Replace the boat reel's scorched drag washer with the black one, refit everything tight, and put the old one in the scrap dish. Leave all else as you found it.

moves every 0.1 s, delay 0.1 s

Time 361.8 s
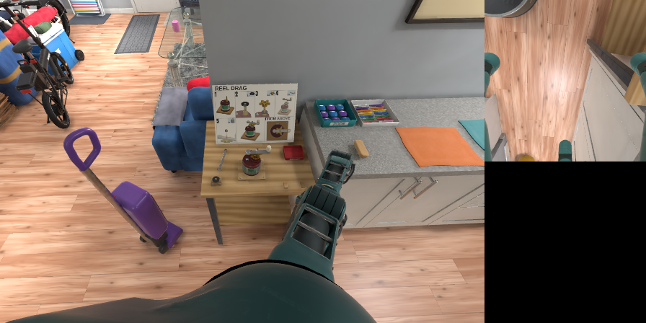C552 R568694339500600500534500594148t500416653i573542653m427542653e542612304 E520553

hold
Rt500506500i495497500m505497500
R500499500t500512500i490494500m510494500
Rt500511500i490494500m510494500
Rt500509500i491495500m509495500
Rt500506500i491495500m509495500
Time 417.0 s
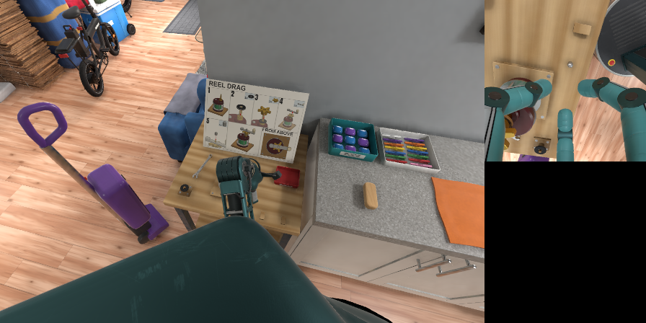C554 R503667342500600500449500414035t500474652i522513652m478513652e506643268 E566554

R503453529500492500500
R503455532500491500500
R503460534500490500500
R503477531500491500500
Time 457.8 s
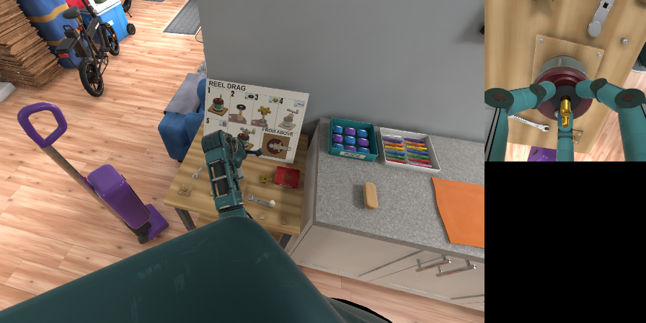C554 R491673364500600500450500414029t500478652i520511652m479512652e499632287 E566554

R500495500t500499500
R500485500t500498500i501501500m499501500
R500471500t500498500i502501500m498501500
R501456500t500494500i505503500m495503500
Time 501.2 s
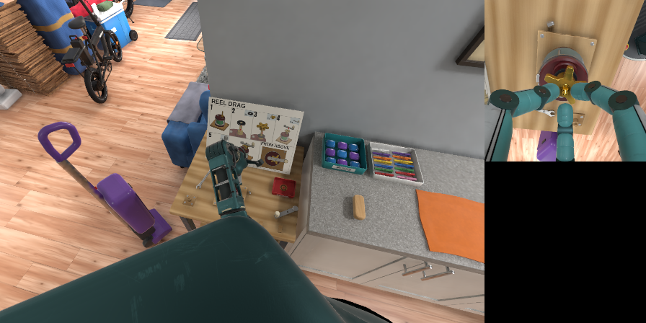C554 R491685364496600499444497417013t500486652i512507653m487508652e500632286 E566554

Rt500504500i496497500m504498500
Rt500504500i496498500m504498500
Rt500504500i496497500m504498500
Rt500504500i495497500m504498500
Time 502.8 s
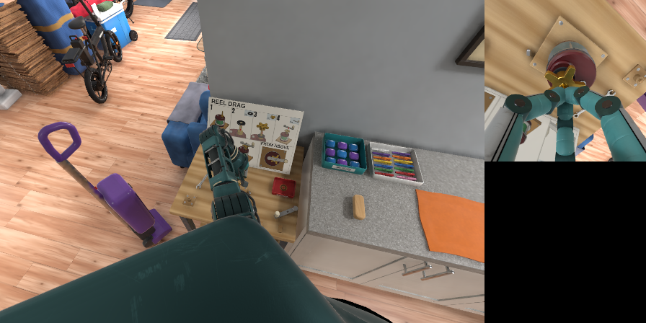C554 R491684364493599508406491533000t500494652i505503653m493504653e495617302 E566554

R500502500499562507500
R500501500497561508500
R500501500496561509500
R500501500495561509500
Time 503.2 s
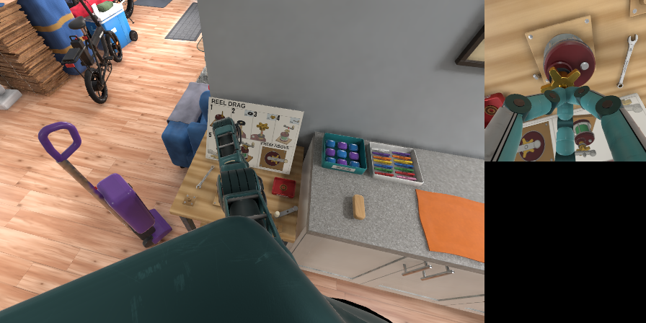C554 R491684364492599512455486588000t500494652i505503653m494503652e498607310 E566554

R500501500494560509500
R500501500493560509500
R500501500491561509500
R500501500490561507500
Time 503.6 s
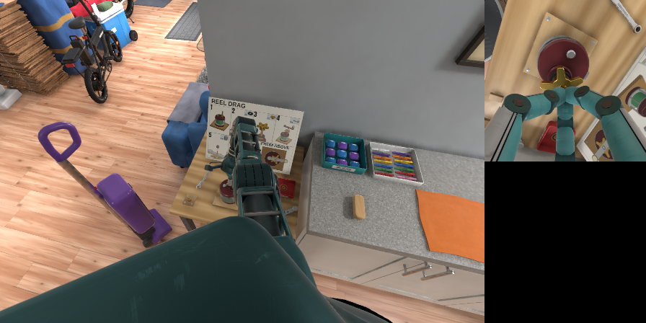C554 R491684364491599510548495588000t500494652i505503653m495503652e508608311 E566554

R500502501489561506500
R499502501489560504500
R499501501488561503500
R499502500490561502500
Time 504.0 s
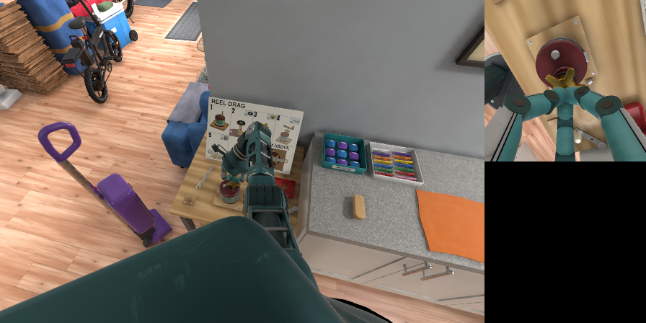C554 R491684364492600502594507532000t500494652i505503653m495503652e512616305 E566554

R500502500492561502500
R499501499494561501500
R499502499495562500500
R498501499496556500500
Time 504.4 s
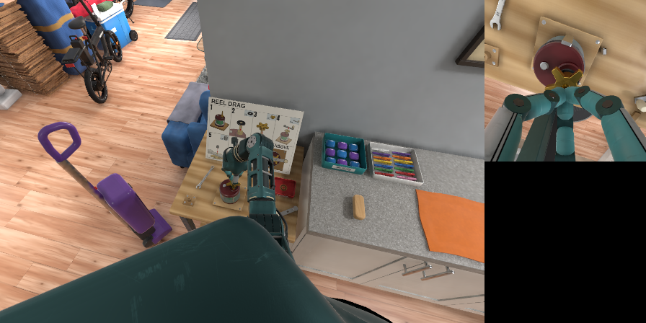C554 R491684364490599497580506440000t500494652i506503653m494503652e511631289 E566554

R499501500497546500500
R499501500498531500500
hold
hold
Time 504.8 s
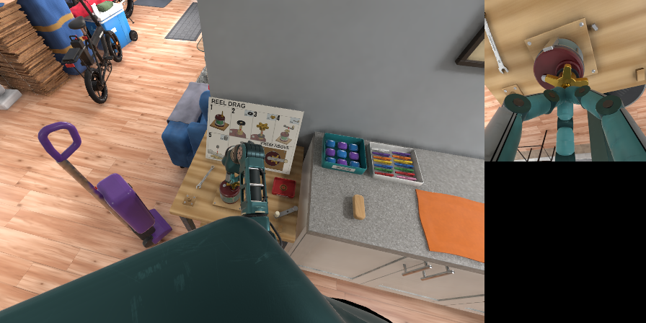C554 R491684364489599498544503410000t500493652i506503653m493504653e509635284 E566554

hold
Rt500505498i494496496m506496497
R499500500t500501500i498499498m502499499
R499498500t500497500i503502499m498501500
R499496501500500500500t500491500i507504499m493504500
R500494501t500491500i508505500m492504500
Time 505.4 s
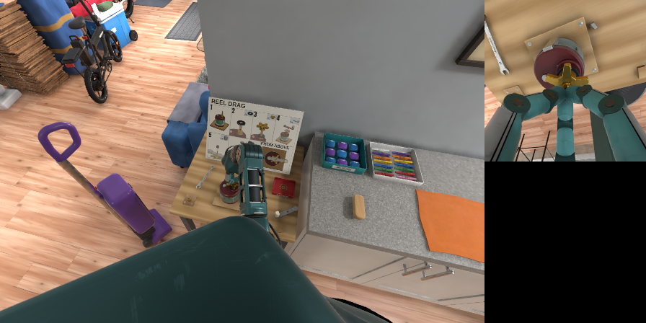C554 R491684364489599498544503410004t500490652i508505652m491505653e509635284 E566554

R501493500t500493500i507504500
R501495500
Rm499501500
hold
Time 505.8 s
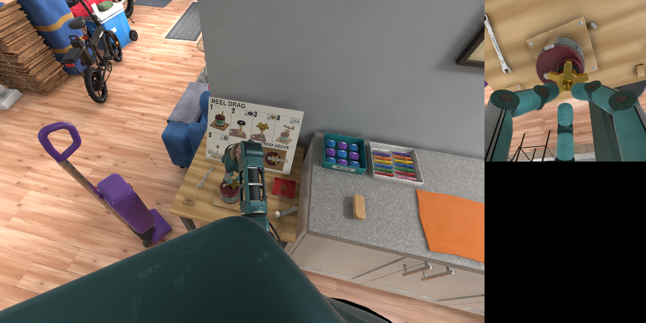C554 R491682364489599498544503410018t500483652i515509652m485509653e509635284 E566554

hold
R500502500502487500500
R500503500503472500500
R501502500504457500500
R500500500506448501500
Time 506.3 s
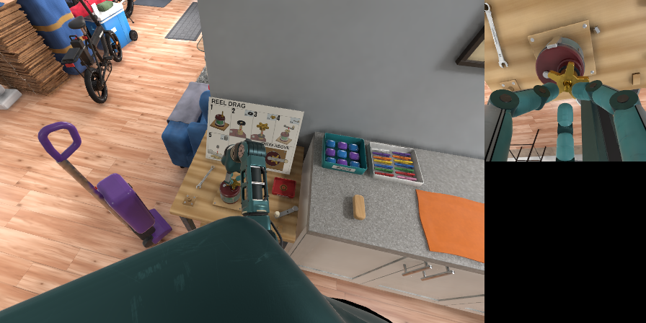C554 R491682364490599498559505420018t500483652i515509652m485509653e510634285 E566554

R500500501506443502500
R500501501507442502500
R500500501509442501500
R500500499511442500500
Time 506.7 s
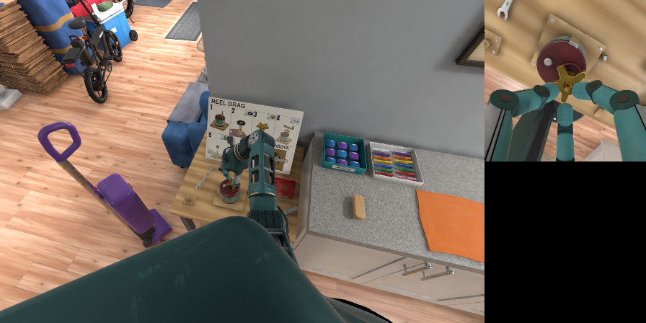C554 R491683364490599499598510484018t500483652i515509652m485509653e513625296 E566554

R500499499512442499500
R500500499512442499500
R499500500511442498500
R499500500511443496500
